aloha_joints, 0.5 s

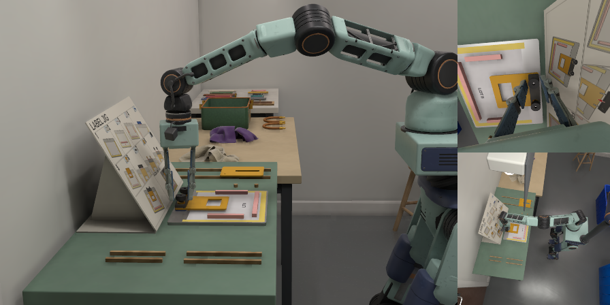R joints -29 68 -44 62 -135 -65 -114, 670 89 56, 1 0 -100, 98 18 1, 34. Torso joints 418. Base. Camera 424 1607 514, 8 -97 -23, -100 -7 -2
[-0.502, 1.181, -0.774, 1.084, -2.351, -1.143, -1.997, 0.25, 0.418, 0.000, 0.000, 0.000]

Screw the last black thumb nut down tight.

[-0.455, 1.148, -0.664, 1.078, -2.461, -1.111, -2.621, 0.00, 0.417, 0.000, 0.000, 0.000]
